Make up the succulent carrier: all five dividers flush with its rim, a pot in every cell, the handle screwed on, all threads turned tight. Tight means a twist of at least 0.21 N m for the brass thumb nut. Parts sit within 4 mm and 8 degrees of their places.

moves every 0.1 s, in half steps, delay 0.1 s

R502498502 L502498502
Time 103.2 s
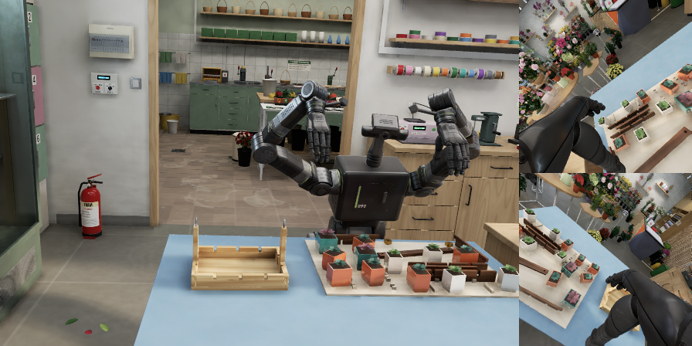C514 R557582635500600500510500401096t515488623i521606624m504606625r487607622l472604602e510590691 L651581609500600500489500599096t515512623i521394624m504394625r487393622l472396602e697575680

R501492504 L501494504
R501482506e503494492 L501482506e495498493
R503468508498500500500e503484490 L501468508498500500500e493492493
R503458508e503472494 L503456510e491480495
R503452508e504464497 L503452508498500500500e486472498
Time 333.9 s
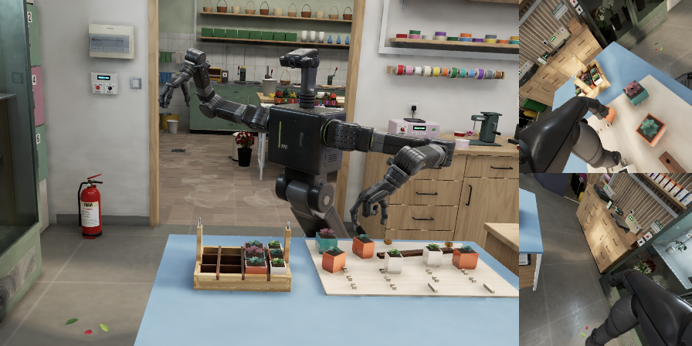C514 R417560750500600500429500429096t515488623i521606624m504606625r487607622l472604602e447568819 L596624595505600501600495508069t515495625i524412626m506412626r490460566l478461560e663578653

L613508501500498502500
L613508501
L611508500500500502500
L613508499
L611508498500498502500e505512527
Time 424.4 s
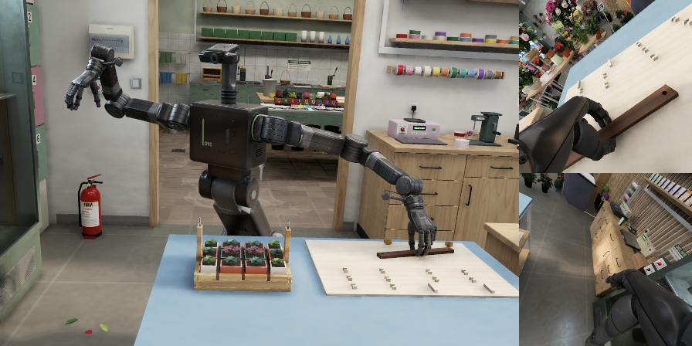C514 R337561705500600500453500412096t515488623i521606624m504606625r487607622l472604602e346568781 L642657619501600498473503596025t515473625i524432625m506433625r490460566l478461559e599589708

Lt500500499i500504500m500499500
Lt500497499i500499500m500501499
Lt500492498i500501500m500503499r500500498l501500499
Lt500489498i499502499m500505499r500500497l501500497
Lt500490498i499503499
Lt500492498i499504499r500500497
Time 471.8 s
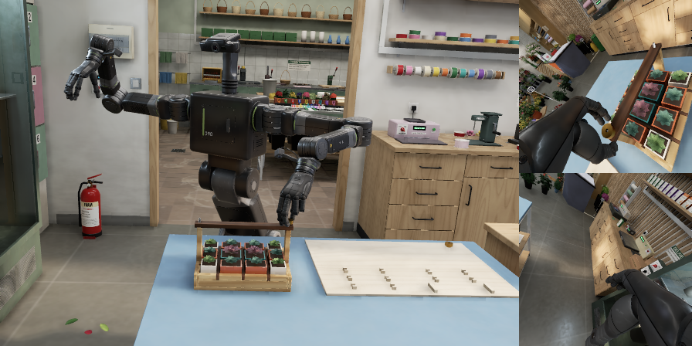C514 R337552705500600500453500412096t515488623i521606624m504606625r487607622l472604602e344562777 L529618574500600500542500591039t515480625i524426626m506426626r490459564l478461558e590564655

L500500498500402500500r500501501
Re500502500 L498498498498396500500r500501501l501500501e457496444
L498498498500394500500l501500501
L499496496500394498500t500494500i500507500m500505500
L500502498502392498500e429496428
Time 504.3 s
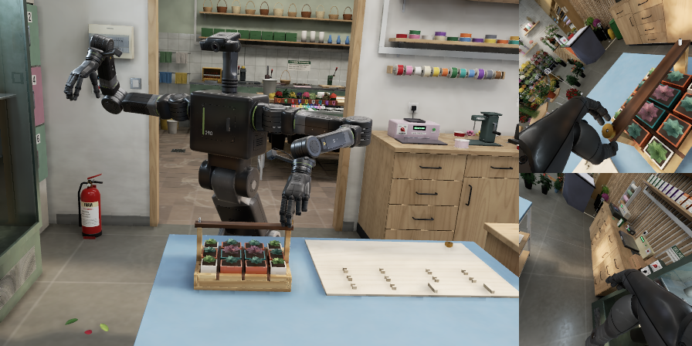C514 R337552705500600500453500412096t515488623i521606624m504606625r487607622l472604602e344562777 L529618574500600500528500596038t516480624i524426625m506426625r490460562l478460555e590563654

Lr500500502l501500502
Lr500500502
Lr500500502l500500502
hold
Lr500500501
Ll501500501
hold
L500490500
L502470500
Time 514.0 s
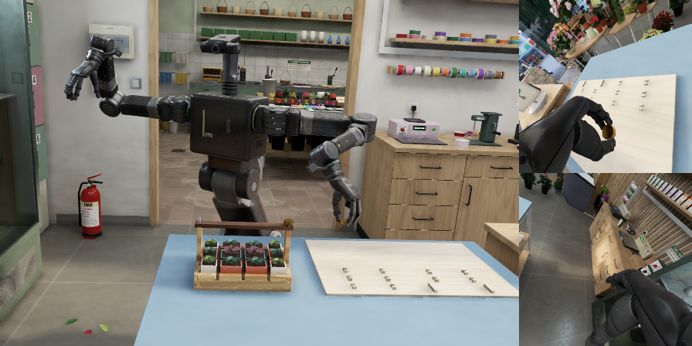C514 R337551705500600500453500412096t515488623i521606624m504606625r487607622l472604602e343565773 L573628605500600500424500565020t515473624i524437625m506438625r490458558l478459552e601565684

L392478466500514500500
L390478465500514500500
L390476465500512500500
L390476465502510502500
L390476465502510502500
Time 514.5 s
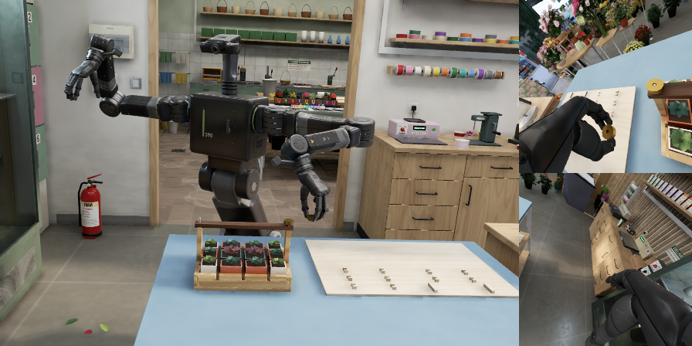C514 R337551705500600500453500412096t515488623i521606624m504606625r487607622l472604602e343565773 L546622596500600500431501573020t515473624i524437625m506438625r490458558l478459552e593565660

L390478465500512500500e431494408
L391478468500510500500e423488413
L391476468500510500500e420486421
L389476467500508500500e413486428
L389476467500508500500
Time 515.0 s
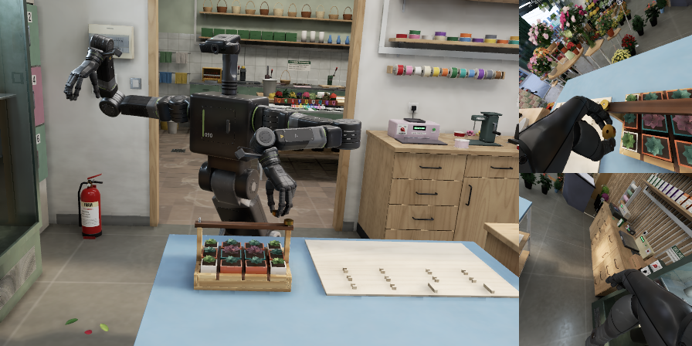C514 R337552705500600500453500412096t515488623i521606624m504606625r487607622l472604602e343565773 L518617587500600500438500579020t515473624i524437625m506438625r490458558l478459552e575564637

L389476467500508502500
L392478466
L392478466498506500500t500493499i499504499m500505498r500499499
L391476468498506500500e396484464
L393478470e395486470
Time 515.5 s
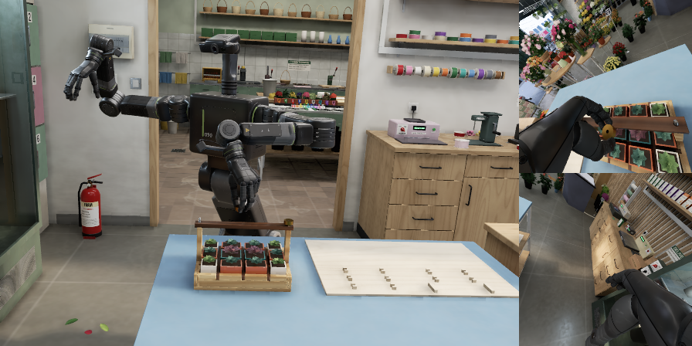C514 R337552705500600500453500412096t515488623i521606624m504606625r487607622l472604602e343565773 L489611578500600500443500582021t515473624i524437625m506438625r490458558l478459552e551561622

L395482468500504502500e396488478
L411498474500504502500
L438516482
L467526490
L491524495
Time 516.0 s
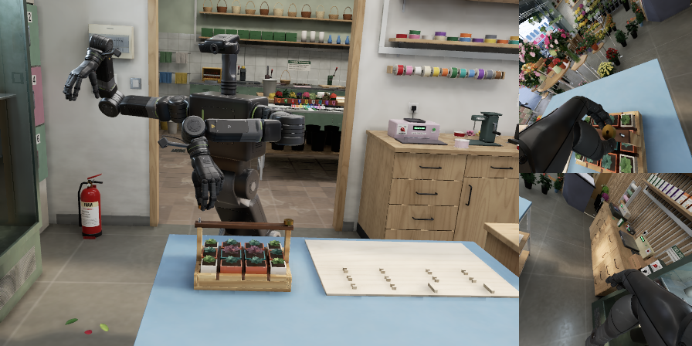C514 R337552705500600500453500412096t515488623i521606624m504606625r487607622l472604602e343565773 L465609571500600501445500584021t514473625i524437625m506438625r490458557l478459552e527560616

L502514498
L504506501
hold
L502498502500502500500
hold
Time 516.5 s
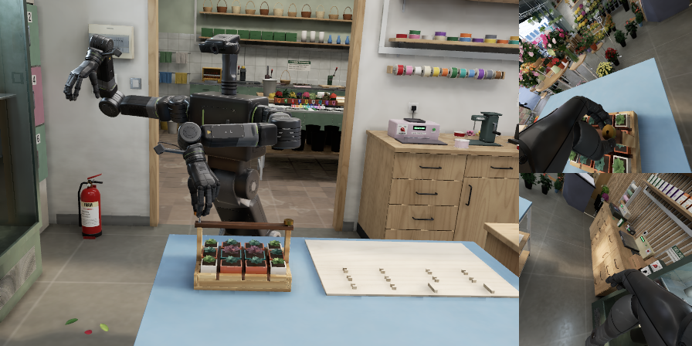C514 R337552705500600500453500412096t515488623i521606624m504606625r487607622l472604602e343565773 L463613570500600500445500584021t514473625i524437625m506438625r490458557l478459552e525562616

L504498501
hold
hold
L506498501
L508498501
L508498501
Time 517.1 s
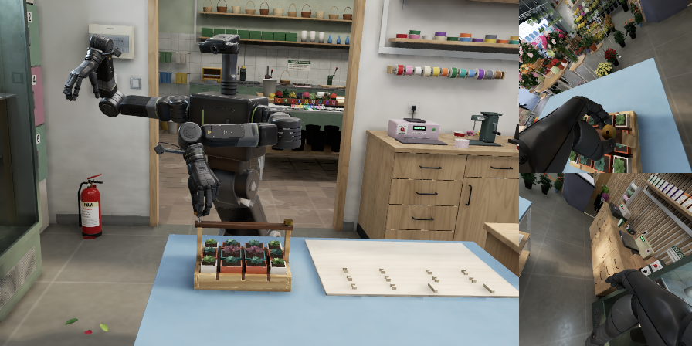C514 R337552705500600500453500412096t515488623i521606624m504606625r487607622l472604602e343565773 L464613570500600500446500584021t514473625i524437625m506438625r490458557l478459552e526562616

hold
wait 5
L504500503
L504502503498500500500
L506506501
L504508501
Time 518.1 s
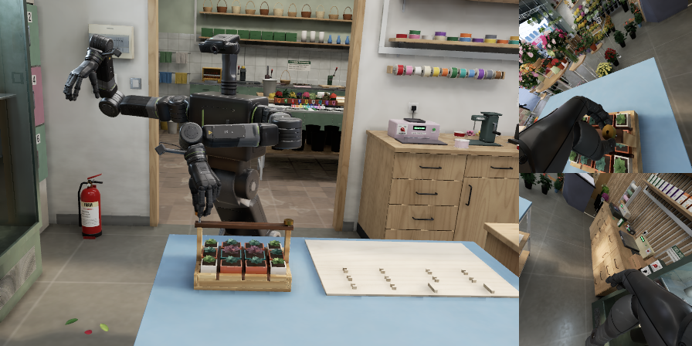C514 R337552705500600500453500412096t515488623i521606624m504606625r487607622l472604602e343565773 L464614570500600500446500584021t514473625i524437625m506438625r490458557l478459552e526562616

L504510501
L502510500
L502510500
L502508500
L504506501
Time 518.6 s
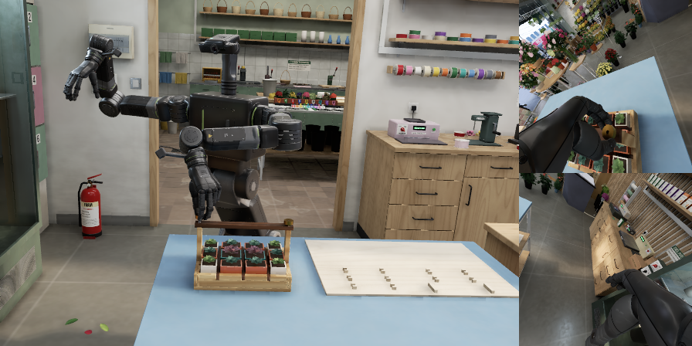C514 R337552705500600500453500412096t515488623i521606624m504606625r487607622l472604602e343565773 L464616570500600499446501584021t514473625i524437625m506438625r490458557l478459552e526563616

hold
hold
hold
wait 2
L504500501500540502500t500488497i499505499m500506497
L502500500500580502500t500486496i499505498l501499499e574492508
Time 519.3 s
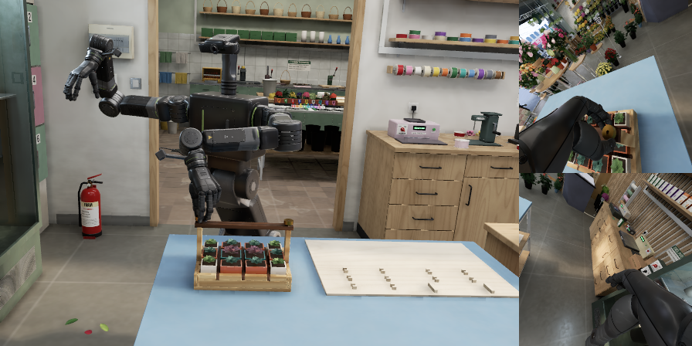C514 R337552705500600500453500412096t515488623i521606624m504606625r487607622l472604602e343565773 L464617570500600499448501586021t514473625i524437625m506438625r490458557l478459552e526564616

Re502498502 L504498501500600502500r500499499
L504500501500602500500i499505498l500499499
L504498501500602500500t500487497
L504500501500604500500
L504498501500596502500e550500517
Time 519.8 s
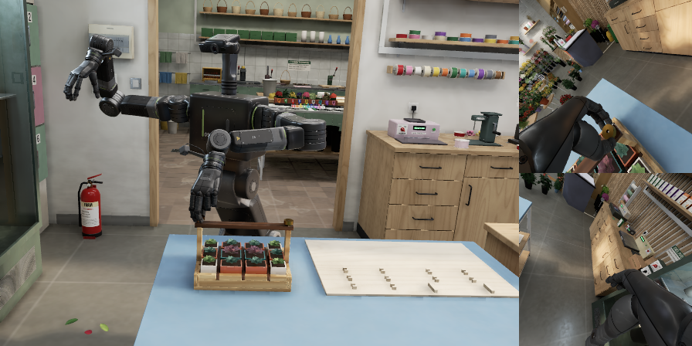C514 R337552705500600500453500412096t515488623i521606624m504606625r487607622l472604602e343565773 L464618570500600500532500595020t515472624i524437625m507438625r490457556l478458551e546563620

L504498501500588502500
L504498501500582502500
L504498501500582502500
L504498499500580502500t499489497i499508498m499508497r500500499
L502498498500584500500e469538490
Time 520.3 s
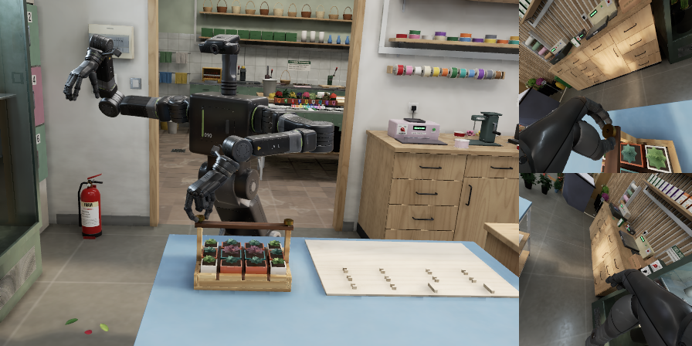C514 R337552705500600500453500412096t515488623i521606624m504606625r487607622l472604602e343565773 L464618570499600500588500547020t515471624i524436625m507437625r490457556l478458551e552565622

L504498501502588500500
L504500501502596500500
L504500501502602500500
L504498501502598500500
L504500501502594500500
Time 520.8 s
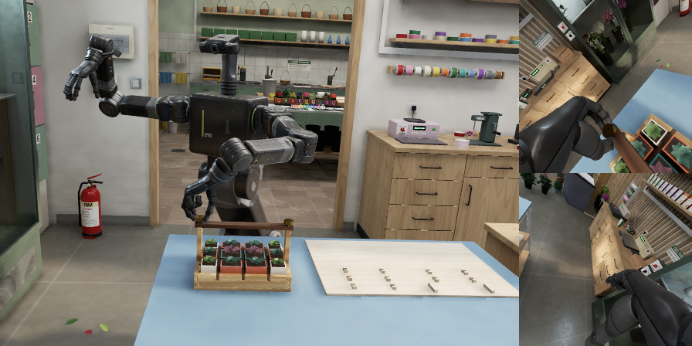C514 R337552705500600500453500412096t515488623i521606624m504606625r487607622l472604602e343565773 L464618570500600500595500468019t515471624i524436625m506438625r490457556l478458551e538572618

L504498501500576500500e384482491
L506498501500542498500
L506498501500516498500
hold
hold
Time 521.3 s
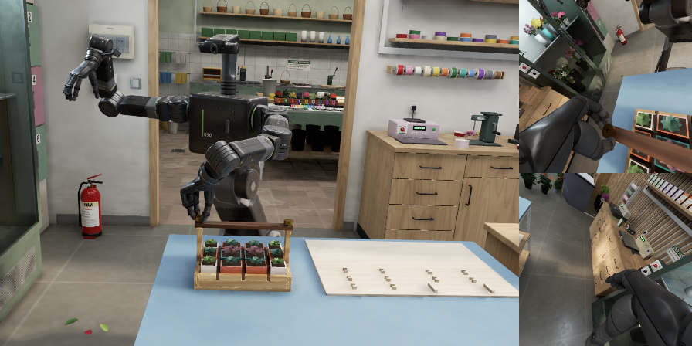C514 R337552705500600500453500412096t515488623i521606624m504606625r487607622l472604602e343565773 L464618570500600500572501431019t515471624i524436625m506438625r490457556l478458551e518570616

L504498501500504498500t499491498i499507498m500507497
L504500503t500496499i500503499m500503499
L504500503500474498500t500501500i500499500m500499500
L504500501500438500500t500501500
L506498501500412500500t500501500i500497500m500498500e624506508
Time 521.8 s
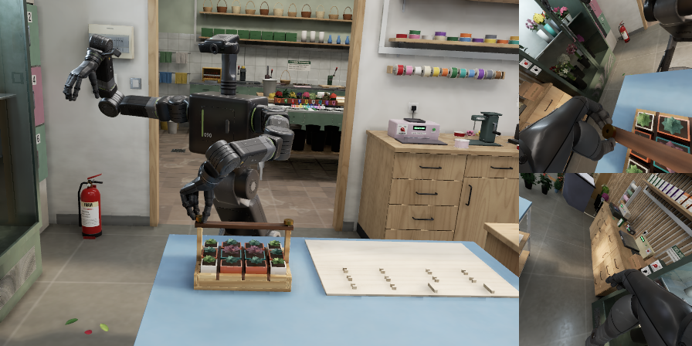C514 R336552705500600500453500412096t515488623i521606624m504606625r487607622l472604602e343565773 L464618570501600500579499439022t514473624i524435625m506437625r490457556l478458551e520570616

L506498503500398500500t501502500i500497500m500498500
L503498504500396502500t501504500i500496500m500496500r500500501
L501498504500402502500t501506500i499492500m500492499r500501502l500500503e582484521
L500498502502408502500m500492500r500502506l501502505
L498496502500414502500i500497500m500495500r500501504l501503506
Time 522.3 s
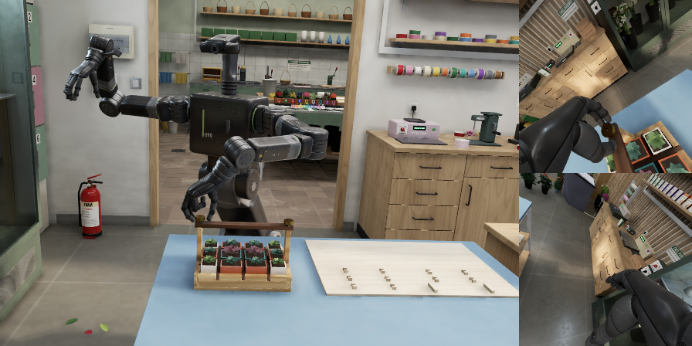C514 R337552705500600500453500412096t515488623i521606624m504606625r487607622l472604602e343565773 L465618570501600500598499519034t515477624i524428626m506429625r490458557l478458552e547569620

L500498502500416502500m500499500r500501506l501501503
L500498502500416502500t500501500i500501500r500501505l500500502e510492503
Re500500500 L500500502500412500500r500502503l500500502e496520499
L500498500500410500500r500500502
L500496498500402500500r500500501
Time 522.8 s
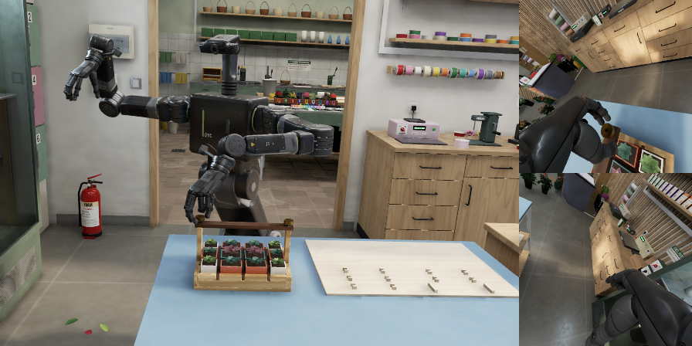C514 R337552705500600500453500412096t515488623i521606624m504606625r487607622l472604602e343565773 L464618571500600501559499581038t515479624i524426625m506426625r490460565l478460558e552567622

L502498498500394500500l501500501
L500498498500388500500
L500498498500388500500t500498500i500503500m500502500
L500498500500390498500t500495500i500505500m500504500l500501501
L502500502500394498500i500505500m500504500
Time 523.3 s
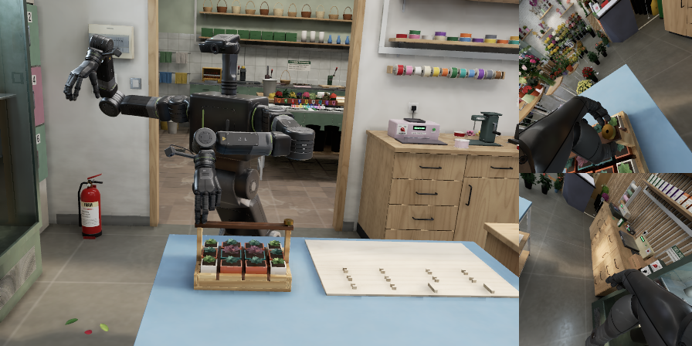C514 R337552705500600500453500412096t515488623i521606624m504606625r487607622l472604602e343565773 L464618570498600500470500596036t515479624i524428626m506427625r490460566l479460559e536570617

L504500503500428498500t500496500i500505500m500504500e430502495
L504500503500468498500t500496500i500505500m500504500
Lt500496500i500505500m500504500
Lt500496500i500506500m500504500
Lt500501500i500501500m500504500
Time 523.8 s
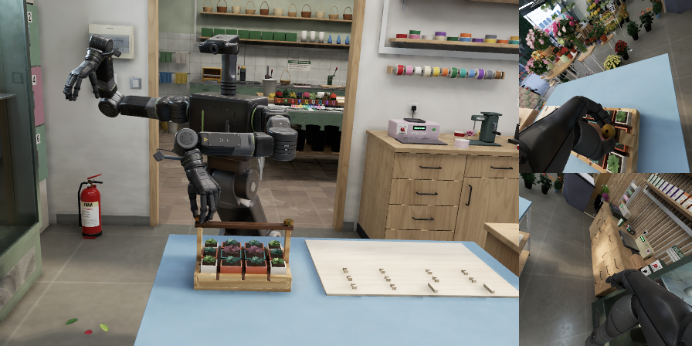C514 R337552705500600500453500412096t515488623i521606624m504606625r487607622l472604602e343565773 L464618570500600499434500575024t515473625i524435626m506434625r490460566l479461560e523570616

L502498500500504500500m500504500
L502500500500538500500m500505500
L502500500502578500500t500495499i499504499m500501499
L504498503502602500500t500490498i499507498m500502498r500500498l500499498
L504498503500608502500r500500497l501500497e597494517
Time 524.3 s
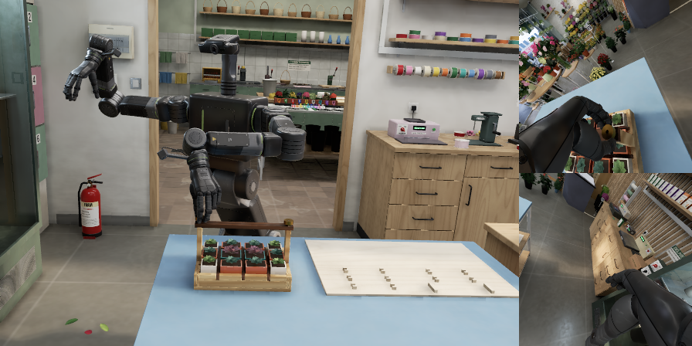C514 R337552705500600500453500412096t515488623i521606624m504606625r487607622l472604602e343565773 L464618570500600500464500593022t515473624i524436626m506437625r490460566l479461560e529570616

L502498502500608502500m500503499l501499497
L502498502500608502500t500491498i499507498m500504499r500500497l501499497
L502498502500602502500t500490497i499508498r500500497
L502498500500596502500t501489497m500506498l500500498e541490513
L502498500500592500500t501488497i499509498r500500497l500500498
